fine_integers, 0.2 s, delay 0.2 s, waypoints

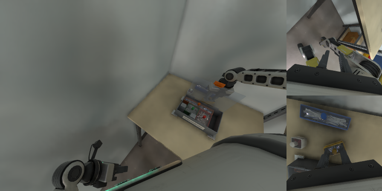R 347 -564 848, 10 -6 -99, -54 -84 0, 32. L 163 60 816, -9 -56 -82, -37 -75 55, 32. Base. Head -18 50. Camera 113 -24 1340, 61 -20 -77, -31 -95 0
34728,-56409,84771,29791,-8759,1846,3200,16302,5967,81596,24830,-5167,405,3214,0,0,0,-3141,8775

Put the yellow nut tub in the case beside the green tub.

35355,-56186,86778,29671,-8904,1753,0,16350,5965,81558,24856,-5122,481,3214,-7,0,0,-3137,8771
